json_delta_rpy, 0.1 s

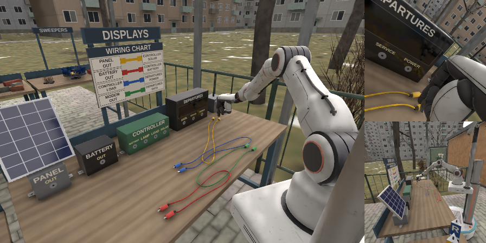R 881 -148 58, 27 9 -96, 92 26 28, 0, tips 30 63 114, 25 67 177, 9 62 106, -14 57 94, -32 55 85. Base. Camera -171 446 594, 85 -27 -44, -30 -95 -1

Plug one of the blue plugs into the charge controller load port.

{"arm": {"position": {"x": 2.0, "y": 1.4, "z": -2.8}}}
